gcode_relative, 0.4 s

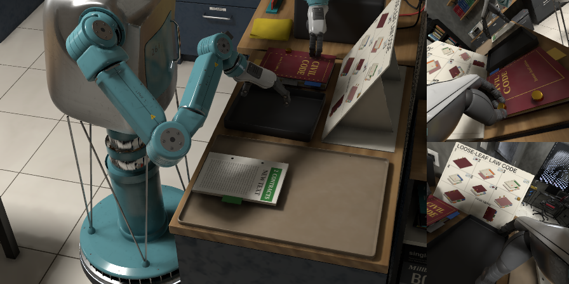R 443 -20 104, 1 33 -94, 100 -3 0, 96, tips 15 -12 123, 21 106 124, 4 106 125. L 510 328 47, -1 1 -100, -34 94 2, 10, tips 14 -35 124, 24 -60 125, 6 -60 124. Base. Camera 806 -1446 1143, -27 73 -63, 95 30 -5

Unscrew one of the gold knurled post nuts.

T2 G91 G1 X0.1 Y0.5 Z-0.4 A-0.1 B0.3 C-16.7 S12.0
T2 M100 (thumb) -2.1 12.6 3.5
T2 M100 (index) 1.2 -6.6 1.8
T2 M100 (middle) 0.3 -4.8 1.3
